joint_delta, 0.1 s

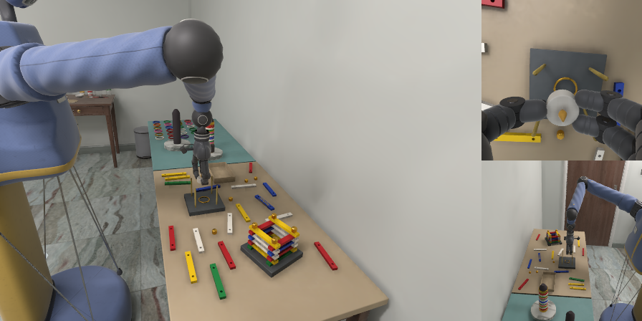R joints 106 43 -117 123 -70 1 81, 620 -213 124, -1 0 -100, 5 100 0, 28, tips 0 -27 158, 15 23 160, -15 23 160. Torso joints 682. Base. Camera 356 -1170 644, 38 84 -40, 92 -39 5

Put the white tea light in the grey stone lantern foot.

R495493500485503494498485t500505499i500494497m500495498 B500500500
